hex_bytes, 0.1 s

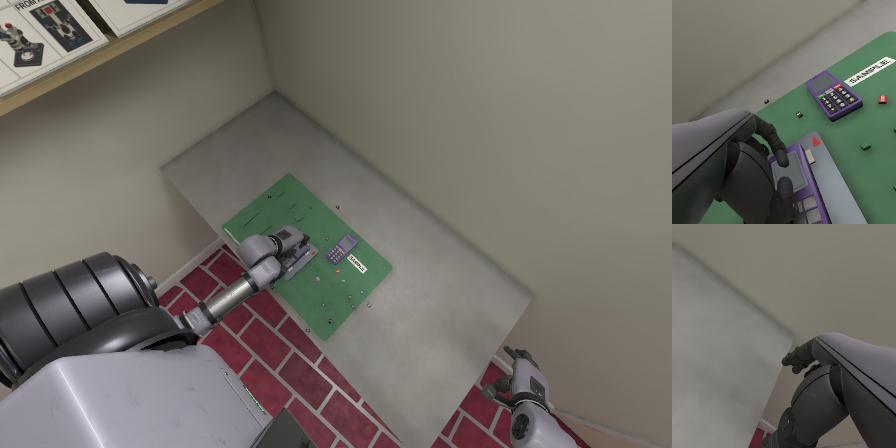R 415 758 -90, 0 100 0, 70 0 71, 96, tips 15 -12 123, 26 105 124, 5 106 125, -16 106 122, -40 102 103. L -130 860 263, 4 100 -3, -62 0 -79, 4, tips 16 -32 107, 22 -57 108, 5 -44 65, -12 -41 58, -27 -38 53. Base. Head 45 68. Camera 889, 0 92 38, 100 0 0

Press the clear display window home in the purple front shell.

8008008008008008000008008008008008008008008008008008008008008008008037FF7CD800800800F118008008008007F380080080A8117FF7F680D800800800800800800800800
